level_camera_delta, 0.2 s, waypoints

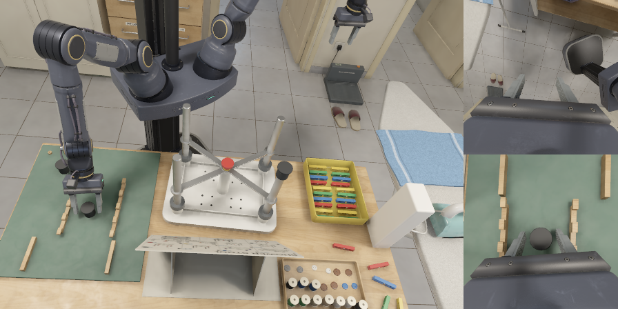R -345 1020 515, 6 88 -47, -99 0 -12, 62. L 504 679 1107, 0 100 0, -99 0 -13, 65. Base. Camera 1061, 10 79 61, 99 -13 0

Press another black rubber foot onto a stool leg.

R500500501500500500474 L500500500 B500500500
